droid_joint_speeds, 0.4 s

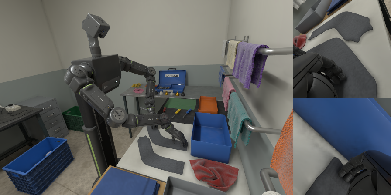R joints 42 5 -72 57 5 -53 68, 574 2 816, 3 0 -100, 100 0 3, 45, tips 13 11 104, 18 68 106, 3 68 105, -10 69 102, -23 70 92. L joints 54 53 -115 109 2 -20 55, 337 139 817, 1 -3 -100, -53 85 -3, 44, tips 13 -11 104, 18 -68 106, 3 -68 105, -10 -68 102, -23 -70 92. Torso joints 858. Base. Camera 701 -718 1447, -38 84 -38, 92 38 -9

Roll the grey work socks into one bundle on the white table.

[0.00, -0.01, 0.00, -0.03, 0.00, 0.01, 0.00, 0.44, 0.000, 0.000, 0.000, 0.000, 0.000, 0.000, 0.000, 0.000, 0.000, 0.000, 0.000, 0.000, 0.000, 0.000, 0.000, -0.01, 0.00, 0.00, -0.01, 0.00, 0.00, 0.00, 0.44, 0.000, 0.000, 0.000, 0.000, 0.000, 0.000, 0.000, 0.000, 0.000, 0.000, 0.000, 0.000, 0.000, 0.000, 0.000, 0.000, 0.000, 0.000, 0.000]
